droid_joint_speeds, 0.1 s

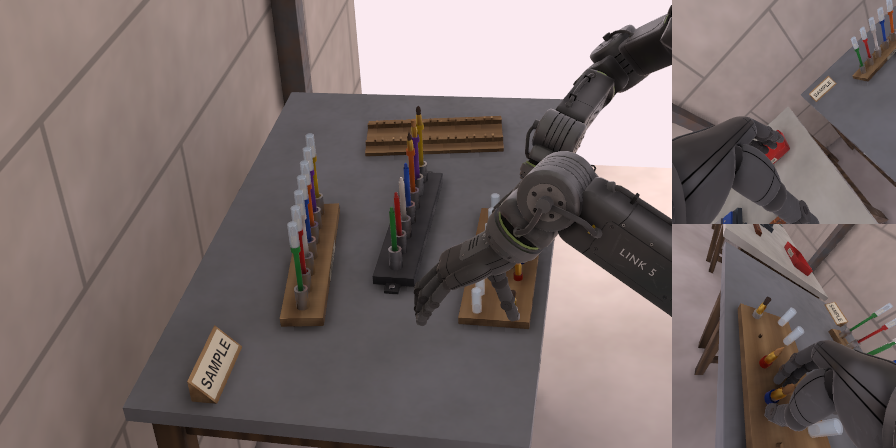R joints 34 51 -70 133 30 -60 30, 350 -71 834, 0 0 -100, 66 75 0, 22, tips 13 22 105, 20 57 105, 5 57 105, -8 34 55, -18 33 50. L joints -66 73 94 125 88 -81 18, 363 437 1117, 0 0 -100, -100 0 0, 81, tips 13 10 103, 18 -89 104, 3 -90 105, -11 -90 102, -24 -88 86. Torso joints 725. Base. Camera 217 1435 1929, 23 -80 -56, -97 -22 -9

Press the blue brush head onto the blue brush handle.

[0.00, 0.00, 0.00, 0.00, 0.00, 0.00, 0.00, 0.84, 0.000, 0.013, 0.000, 0.000, -0.013, 0.000, 0.000, -0.015, 0.000, 0.000, 0.000, 0.000, 0.000, 0.000, 0.000, 0.00, 0.00, 0.00, 0.00, 0.00, 0.00, 0.00, 0.00, 0.000, 0.000, 0.000, 0.000, 0.000, 0.000, 0.000, 0.000, 0.000, 0.000, 0.000, 0.000, 0.000, 0.000, 0.000, 0.000, 0.000, 0.000, 0.00]
